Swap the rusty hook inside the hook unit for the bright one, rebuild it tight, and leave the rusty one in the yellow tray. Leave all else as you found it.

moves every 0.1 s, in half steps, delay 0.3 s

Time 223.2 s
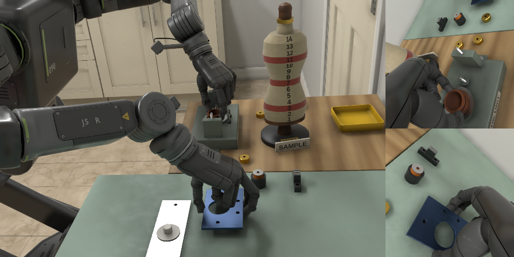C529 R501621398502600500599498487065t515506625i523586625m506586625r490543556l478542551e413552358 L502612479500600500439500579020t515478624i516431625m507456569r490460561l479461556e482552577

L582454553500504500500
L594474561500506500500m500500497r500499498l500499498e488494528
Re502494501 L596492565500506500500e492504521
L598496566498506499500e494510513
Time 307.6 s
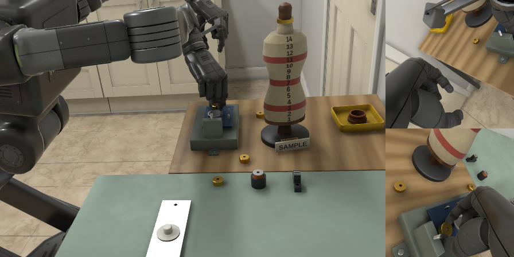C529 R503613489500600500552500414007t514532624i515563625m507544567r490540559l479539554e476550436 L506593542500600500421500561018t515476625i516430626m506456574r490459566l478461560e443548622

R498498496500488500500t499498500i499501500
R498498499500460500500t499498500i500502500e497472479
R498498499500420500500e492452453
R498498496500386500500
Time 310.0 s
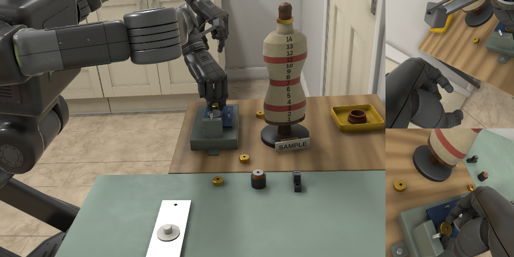C529 R503613489500600499552499415009t509530624i515565625m506543571r491540562l479540556e476550436 L506593542500600500420500561018t515476625i516430626m506456574r490459566l478461560e443548622

R498498499501482498500
R500498500501458498500e497466479
R498498499500426500500
R497496498500408500500t505502501i499498500m500500504r499500504l500499503
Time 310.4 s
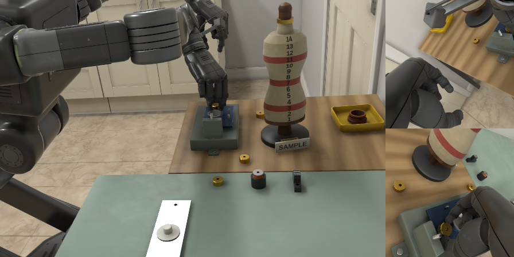C529 R503613489500600500554500416010t509529624i516565625m506543571r491540562l479540557e476550435 L506593542500600500420500561018t515476625i516430626m506456574r490459566l478461560e443548622

R497498498500422500500t506505501i500496500
R498496499500452500500
R498498499500486500500t502504499
R498498499500508500500t501513496i502489497m500500498r500501498l501501498
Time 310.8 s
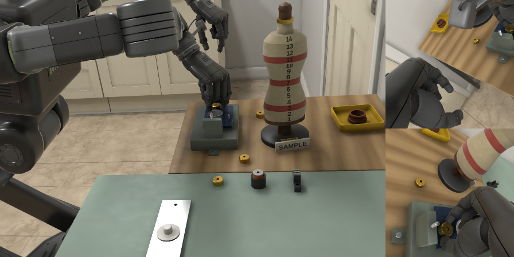C529 R503613489500600500588500453009t513530625i515565625m506543574r490540565l479539559e475544425 L506593542500600500420500561018t515476625i516430626m506456574r490459566l478461560e443548622

R498498499502538501500t502520493i503481493m500500497r500500497
R500498500500566500500t502522492i503478492m500500497l501501497
R500498500500584500500t503524491i504478491m500500497r500500497l501500497e508518566
R498498499498586499500i504478492m500500497r500500497e507534561
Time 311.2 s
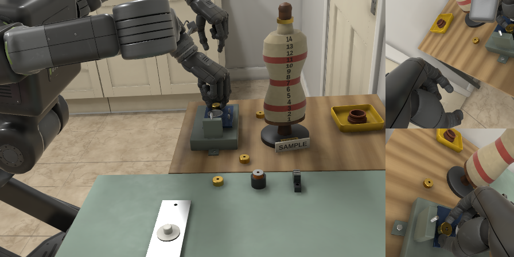C529 R503613489500600500588500452007t514531624i516563625m506543573r490540564l479539558e475545425 L506593542500600500420500561018t515476625i516430626m506456574r490459566l478461560e443548622

R497498498500558500500t508523492m500500497l500500498
R497498498500528500500t510523492m500500497r500501497l500500498
Rt512522493m500500497l500500498
Rt513523492m500500497r500501497l500501498
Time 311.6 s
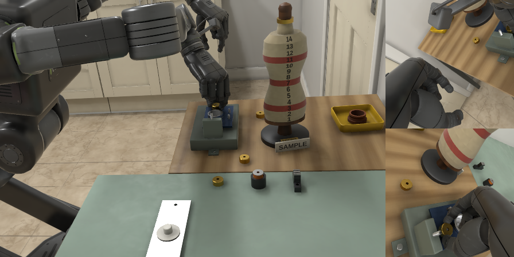C529 R504613489500600500554500416005t507533623i519562625m506544569r490540561l479540555e476550435 L506593542500600500420500561018t515476625i516430626m506456574r490459566l478461560e443548622

Rt514523492m500500497l500501498
R497496498t508512497i500489496m500500499r500500499l500500499
Rt499500500i500499500m500500502r500500501l500499501
Rt499499500i500501500
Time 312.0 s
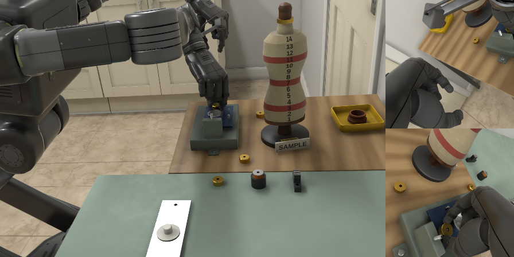C529 R504613489500600500551500414005t507533623i519562625m506544565r490541558l478540553e476551436 L506593542500600500420500561018t515476625i516430626m506456574r490459566l478461560e443548622

R497496498t500498500i500501500
R497482498t501498500i500502500
R498456496t501497500i500502500
R497442482501492498500t503494500i499506499m500500503r500500502l501500502e496460476 L497498489
R495448455500478500500t505495501i497504500m500500505l501499503e489436446 L496498472500502500500
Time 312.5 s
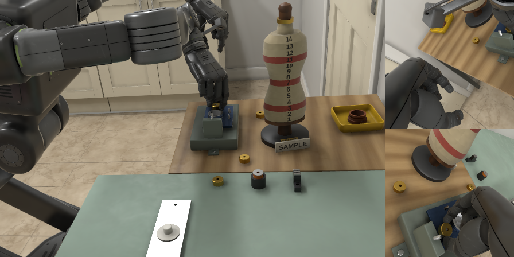C529 R503612489500600499551500414008t506531624i519564626m506544567r490541559l478540553e476550435 L506593542500600500420500561018t515476625i516430626m506456574r490459566l478461560e443548622

R492464429500466500500t506496501m500500505e480420419 L494498442500506500500
R491474412500460500500t505499500m500500504r500500502l501499502e472432398 L492496410500510500500
R489480408500456500500t503500500i498500500r500500502l500500502e465454389 L490498388501510498500
R489482408500456500500t502500500e458474382 L491498379501512498500
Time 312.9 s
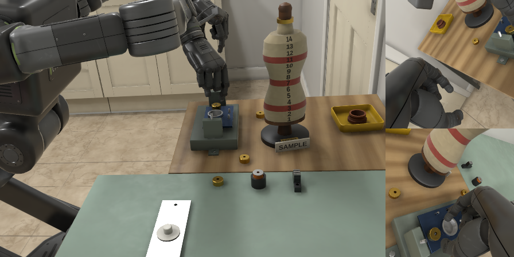C529 R503604485500600500558500419016t510525624i517569625m506543571r490541560l479539556e474540427 L506593539500600500421500561018t515476625i516430626m506456574r490459566l478461560e446547620

R488482410500456500500r500500502l500500502e449482381 L490498376500512500500
R488484410500456500500r500500502e438488379 L490496376500512500500
R488490410500456500500r500500502e431508380 L488496375500512500500
R488496410500456500500r500500502l500501501e421520380 L487496377498512499500
